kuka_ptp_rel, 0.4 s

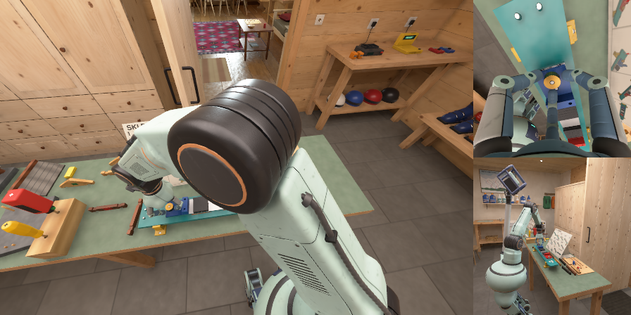R joints -51 32 97 -9 46 105, 315 408 94, 1 0 -100, 67 -75 1, 36, tips 0 -26 146, 22 13 146, -22 14 146. Torso joints 283. Base. Head -9 52. Camera 47 199 678, 61 -9 -78, -15 -99 0

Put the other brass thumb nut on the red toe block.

PTP_REL {A1 -0.19, A2 -0.86, A3 -0.15, A4 0.12, A5 1.01, A6 0.00}
GRIP(36.5)
